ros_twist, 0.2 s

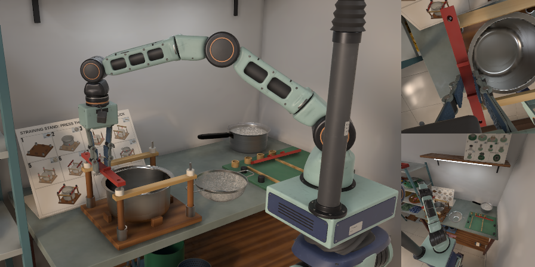R 470 474 1064, 0 0 -100, 0 -100 0, 23. Base. Camera -652 916 1551, 77 -55 -32, -58 -82 1

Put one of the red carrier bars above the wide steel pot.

twist: {linear: {x: 0.000, y: 0.000, z: -0.023}, angular: {x: 0.00, y: 0.00, z: 0.00}}
gripper: {position: 0.000}
cmd_vel: {linear: {x: 0.000, y: 0.000}, angular: {z: 0.00}}
